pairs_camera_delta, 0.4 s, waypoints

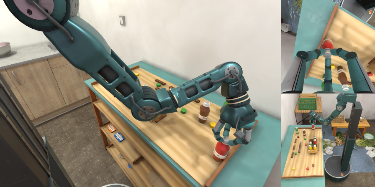R 307 161 531, 3 82 57, -57 -46 69, 20, tips 0 -20 152, 15 8 152, -16 9 152. Base. Camera 577, -4 -82 -57

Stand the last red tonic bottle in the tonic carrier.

position x=-5 y=-42 z=-22 rotation rx=-0.1 ry=-1.2 rz=-0.9 grip=-16 thumb thumb_x=+0 thumb_y=+10 thumb_z=-5 index index_x=-12 index_y=-8 index_z=-7 middle middle_x=+11 middle_y=-7 middle_z=-6 | base forward=+0 left=+0 turn_left=+0.0
